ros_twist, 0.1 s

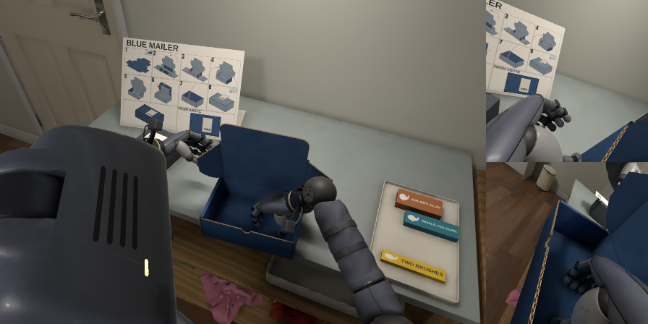R 523 -34 817, 0 0 -100, 19 98 0, 52, tips 14 13 124, 21 80 125, 4 80 125, -12 81 122, -27 83 109. L 590 174 944, 26 -81 -53, -95 -31 0, 49, tips 14 -17 124, 21 -80 126, 4 -81 126, -12 -80 121, -27 -83 109. Base. Camera -27 -184 1601, 67 28 -69, 40 -92 1

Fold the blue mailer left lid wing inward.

right_twist: {linear: {x: 0.000, y: 0.000, z: 0.000}, angular: {x: 0.00, y: 0.00, z: 0.00}}
right_gripper: {position: 0.050}
right_thumb: {thumb_x: 0.000, thumb_y: 0.000, thumb_z: 0.000}
right_index: {index_x: 0.000, index_y: 0.000, index_z: 0.000}
right_middle: {middle_x: 0.000, middle_y: 0.000, middle_z: 0.000}
right_ring: {ring_x: 0.000, ring_y: 0.000, ring_z: 0.000}
right_little: {little_x: 0.000, little_y: 0.000, little_z: 0.000}
left_twist: {linear: {x: -0.019, y: -0.119, z: 0.003}, angular: {x: -0.01, y: -0.02, z: -0.09}}
left_gripper: {position: 0.053}
left_thumb: {thumb_x: 0.000, thumb_y: 0.010, thumb_z: 0.003}
left_index: {index_x: 0.000, index_y: 0.000, index_z: 0.000}
left_middle: {middle_x: 0.000, middle_y: 0.000, middle_z: 0.000}
left_ring: {ring_x: 0.000, ring_y: 0.000, ring_z: 0.000}
left_little: {little_x: 0.000, little_y: 0.000, little_z: 0.000}
cmd_vel: {linear: {x: 0.000, y: 0.000}, angular: {z: 0.00}}
